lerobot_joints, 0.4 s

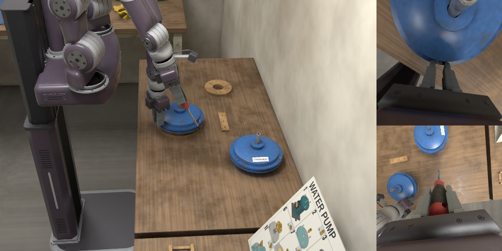R joints 16 -9 28 131 28 11 137, 350 -249 303, 34 0 -94, 1 -100 0, 33. L joints -46 38 46 90 1 6 -106, 284 -47 58, 0 0 -100, 48 -88 0, 19. Torso joints 815. Base. Camera 261 -1403 1080, 8 79 -61, 100 -9 2
{"right_j1.pos": 15.7, "right_j2.pos": -8.9, "right_j3.pos": 28.4, "right_j4.pos": 131.5, "right_j5.pos": 28.4, "right_j6.pos": 11.4, "right_j7.pos": 136.9, "right_grip.pos": 35, "left_j1.pos": -46.4, "left_j2.pos": 38.2, "left_j3.pos": 45.5, "left_j4.pos": 90.0, "left_j5.pos": 1.1, "left_j6.pos": 6.4, "left_j7.pos": -106.0, "left_grip.pos": 21, "t1.pos": 815.5, "forward.pos": 0.0, "left.pos": 0.0, "turn_left.pos": 0.0}

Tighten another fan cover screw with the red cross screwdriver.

{"right_j1.pos": 15.7, "right_j2.pos": -9.0, "right_j3.pos": 28.4, "right_j4.pos": 131.5, "right_j5.pos": 28.5, "right_j6.pos": 11.4, "right_j7.pos": 136.9, "right_grip.pos": 1, "left_j1.pos": -46.4, "left_j2.pos": 38.1, "left_j3.pos": 45.4, "left_j4.pos": 89.9, "left_j5.pos": 1.0, "left_j6.pos": 6.7, "left_j7.pos": -106.0, "left_grip.pos": 0, "t1.pos": 815.5, "forward.pos": 0.1, "left.pos": 0.0, "turn_left.pos": 0.0}
